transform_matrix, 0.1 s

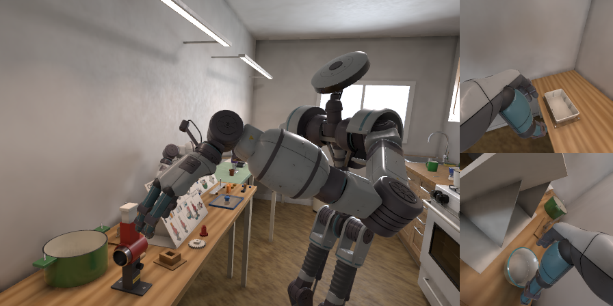R 684 -603 953, 17 -11 -98, 57 82 1, 119, tips 22 -14 152, 29 124 155, 6 130 155. L 913 299 1202, 31 -29 -90, -70 -72 0, 68, tips 21 -14 153, 30 -102 155, 6 -102 155. Base. Camera 1052 882 1453, -47 -87 -17, -88 47 4
right matrix: -0.803 0.570 0.174 0.684 0.559 0.821 -0.114 -0.603 -0.208 0.006 -0.978 0.953; gripper: 0.119; thumb: 0.022 -0.014 0.152; index: 0.029 0.124 0.155; middle: 0.006 0.130 0.155
left matrix: 0.648 -0.696 0.310 0.913 -0.630 -0.718 -0.295 0.299 0.428 -0.005 -0.904 1.202; gripper: 0.068; thumb: 0.021 -0.014 0.153; index: 0.030 -0.102 0.155; middle: 0.006 -0.102 0.155
base: 0.000 0.000 0.000

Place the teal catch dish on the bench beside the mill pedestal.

right matrix: -0.803 0.571 0.173 0.682 0.559 0.821 -0.113 -0.601 -0.207 0.006 -0.978 0.951; index: 0.030 0.130 0.153
left matrix: 0.649 -0.694 0.311 0.913 -0.630 -0.719 -0.293 0.300 0.427 -0.005 -0.904 1.201; thumb: 0.022 -0.013 0.153
